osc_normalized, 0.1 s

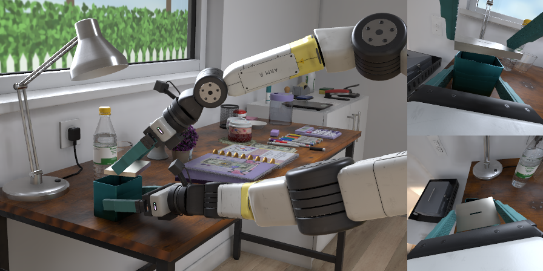R 971 -5 134, 69 21 -69, 30 -96 0, 103. L 983 -4 43, 98 1 -18, 1 -100 0, 100. Camera 242 908 453, 49 -84 -21, -86 -51 3

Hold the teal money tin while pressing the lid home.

[0.001, -0.002, -0.001, 0.000, 0.000, 0.000, -0.65, -0.033, -0.004, -0.003, 0.002, -0.002, 0.089, -0.60]
